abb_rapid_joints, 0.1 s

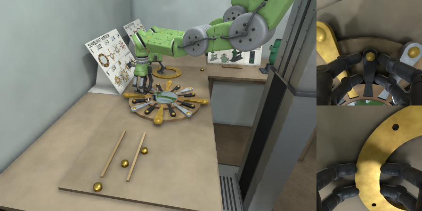R joints 23 10 34 47 143 112 -78, 524 -385 819, -1 0 -100, -95 -32 0, 30, tips 19 -23 129, 18 23 130, -18 23 130, -18 -23 129. L joints -32 20 41 28 34 -107 136, 526 -84 850, 0 0 -100, -36 -93 0, 24, tips 18 21 146, 18 -19 146, -18 -17 145, -18 17 145. Torso joints 771. Base. Camera 290 786 1304, 15 -84 -52, -98 -18 0
T_ROB_R: MoveAbsJ [22.8,10.4,34.3,47.2,143.3,112.4,-78.2], vmax, fine, tool0;
T_ROB_R: g_MoveTo 30.1;
T_ROB_R: Set_thumb [18.8,-23.1,129.4];
T_ROB_R: Set_index [18.4,22.9,129.5];
T_ROB_R: Set_middle [-18.4,23.1,129.7];
T_ROB_R: Set_ring [-18.4,-23.0,129.4];
T_ROB_L: MoveAbsJ [-32.3,19.6,41.1,27.8,34.1,-107.2,135.6], vmax, fine, tool0;
T_ROB_L: g_MoveTo 24.1;
T_ROB_L: Set_thumb [18.1,20.8,145.5];
T_ROB_L: Set_index [18.4,-19.3,145.7];
T_ROB_L: Set_middle [-18.4,-17.1,145.1];
T_ROB_L: Set_ring [-18.4,16.8,145.2];
Set_torso [771.4];
Set_base [0.0,0.0,0.0];

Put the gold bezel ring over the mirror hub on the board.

T_ROB_R: MoveAbsJ [22.8,10.3,34.4,47.3,143.2,112.6,-78.3], vmax, fine, tool0;
T_ROB_R: g_MoveTo 15.2;
T_ROB_R: Set_thumb [18.6,-10.2,123.0];
T_ROB_R: Set_index [18.4,0.9,117.8];
T_ROB_R: Set_middle [-18.4,1.2,117.9];
T_ROB_R: Set_ring [-18.4,-1.7,117.6];
T_ROB_L: MoveAbsJ [-32.0,17.1,45.8,28.5,36.2,-111.5,136.9], vmax, fine, tool0;
T_ROB_L: g_MoveTo 27.9;
T_ROB_L: Set_thumb [18.1,21.7,145.6];
T_ROB_L: Set_index [18.4,-22.6,145.7];
T_ROB_L: Set_middle [-18.4,-20.2,145.6];
T_ROB_L: Set_ring [-18.4,19.9,145.7];
Set_base [0.1,-0.1,0.0];
